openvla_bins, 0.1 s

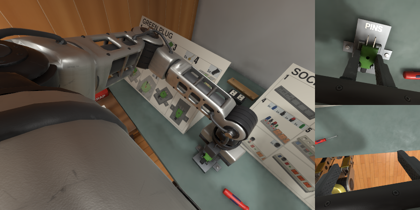R 411 248 50, 0 61 80, 70 57 -43, 110. L 177 165 494, 0 60 80, 58 65 -49, 28. Base. Head 46 53. Camera 1330, 0 -61 -80

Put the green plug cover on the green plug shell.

128 128 128 128 128 128 255 128 128 128 128 128 128 49 128 128 128 128 128
